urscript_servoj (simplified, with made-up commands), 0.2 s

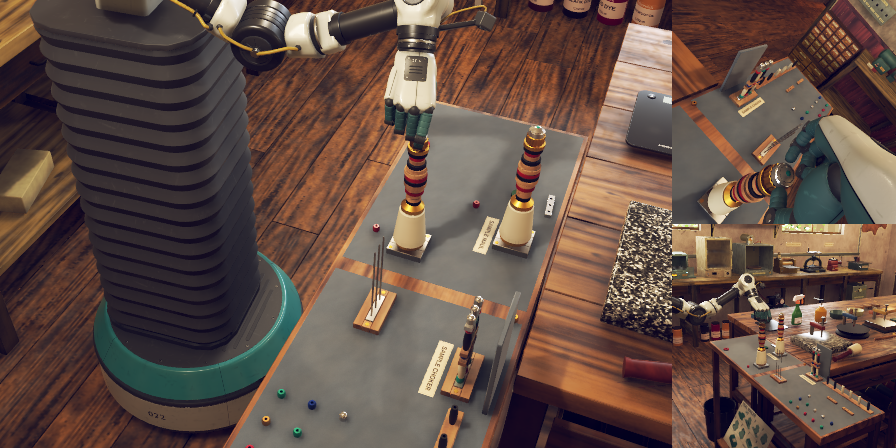R joints 52 -8 62 -44 -105 70, 597 -263 1100, 0 0 -100, 18 -98 0, 17, tips 17 24 107, 17 69 108, 6 43 74, -10 40 66, -21 39 59. Torso joints 451. Base. Camera 778 -1330 1895, -21 71 -67, 96 29 1
servoj([0.9024, -0.1406, 1.0908, -0.7679, -1.8406, 1.2224])
rq_move(210)
set_thumb([0.017, 0.024, 0.107])
set_index([0.017, 0.069, 0.108])
set_middle([0.006, 0.043, 0.074])
set_ring([-0.010, 0.040, 0.066])
set_little([-0.021, 0.039, 0.059])
set_torso([0.451])
set_base([0.000, 0.000, 0.0000])

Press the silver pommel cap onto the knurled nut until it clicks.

servoj([0.8993, -0.1394, 1.0905, -0.7664, -1.8375, 1.2243])
rq_move(228)
set_thumb([0.017, 0.029, 0.107])
set_index([0.017, 0.063, 0.108])
set_middle([0.006, 0.043, 0.073])
set_base([0.000, 0.000, -0.0003])
